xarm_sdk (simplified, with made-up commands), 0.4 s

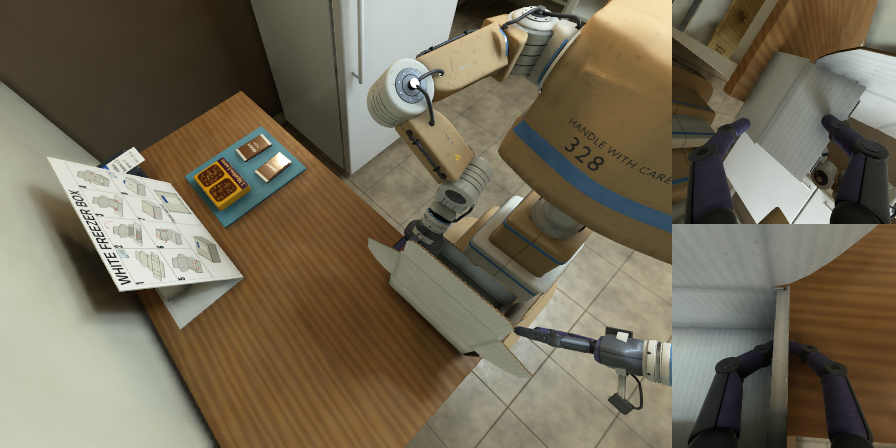R 438 -183 843, 67 3 -75, 0 -100 -4, 4, tips 0 -11 145, 0 10 146. L 375 86 942, 27 -72 -63, 57 -41 71, 84, tips 0 53 146, 0 -48 146. Base. Camera 667 -76 1574, -25 -38 -89, -73 67 -8
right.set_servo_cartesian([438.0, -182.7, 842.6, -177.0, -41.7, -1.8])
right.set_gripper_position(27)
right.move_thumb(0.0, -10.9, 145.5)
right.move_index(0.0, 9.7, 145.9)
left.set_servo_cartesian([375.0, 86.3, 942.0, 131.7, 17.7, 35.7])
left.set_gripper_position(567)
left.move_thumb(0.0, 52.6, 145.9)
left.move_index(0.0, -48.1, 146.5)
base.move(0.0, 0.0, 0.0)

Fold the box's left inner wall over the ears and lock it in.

right.set_servo_cartesian([438.6, -184.0, 836.2, -177.2, -44.0, -2.0])
right.set_gripper_position(0)
right.move_thumb(0.0, 0.6, 140.1)
right.move_index(0.0, -8.2, 137.0)
left.set_servo_cartesian([402.1, 52.6, 929.2, 126.5, -0.9, 27.5])
left.set_gripper_position(558)
left.move_thumb(0.0, 49.8, 146.3)
left.move_index(0.0, -48.6, 146.0)
